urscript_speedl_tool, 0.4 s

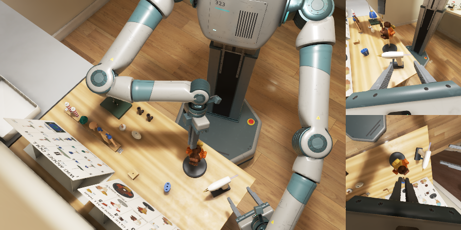R 37 1188 507, -9 94 -34, 37 -29 -89, 12. L 217 1274 321, -24 64 73, 89 -17 43, 73. Base. Camera 1423, -3 88 47, 100 3 0

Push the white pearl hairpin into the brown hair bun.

speedl(in_tool([0.003, -0.003, 0.009, 0.00, 0.00, 0.00]), a=5) # right
rq_move(240) # right
speedl(in_tool([0.000, 0.000, 0.000, 0.00, 0.00, 0.00]), a=5) # left
rq_move(109) # left
set_base([0.000, 0.000, 0.000])
